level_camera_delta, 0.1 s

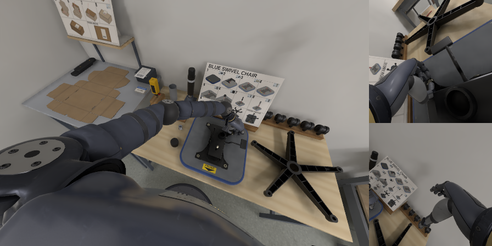R 525 195 222, 1 94 35, 2 -35 94, 94, tips 15 -8 124, 21 101 125, 4 101 125, -13 102 122, -27 99 105. L 295 669 360, -1 100 0, -97 -1 23, 7, tips 17 -31 106, 18 -63 108, 7 -43 74, -10 -40 66, -21 -39 59. Base. Head 21 57. Camera 728, 0 84 55, 100 0 0

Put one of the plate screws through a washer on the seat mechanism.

R500500500500500500501t500500500i500500500m500500500l500502499 L501503500500500500501t500500500i499500501m500500500r500500500l501500500 B500500500 E499500
